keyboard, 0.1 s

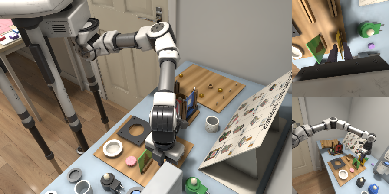R 9 664 403, -1 100 0, 82 0 -57, 19. Base. Camera 754, -6 66 75, 100 8 0

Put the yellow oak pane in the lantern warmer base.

> x19
